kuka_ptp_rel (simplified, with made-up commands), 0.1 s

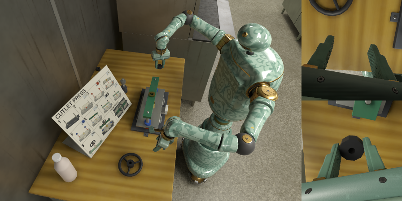R joints 118 43 -113 97 -103 99 -78, 477 -235 1176, 0 0 -100, 99 12 0, 37. L joints 92 52 -89 82 -117 83 -18, 586 319 1119, 32 -14 -94, -42 -91 -1, 58. Torso joints 440. Base. Camera 719 810 2051, -12 -64 -76, -99 15 3

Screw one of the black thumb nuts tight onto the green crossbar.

R: PTP_REL {A1 0.07, A2 -1.76, A3 -0.16, A4 -1.89, A5 0.80, A6 -0.02, A7 -10.21}
R: GRIP(0.0)
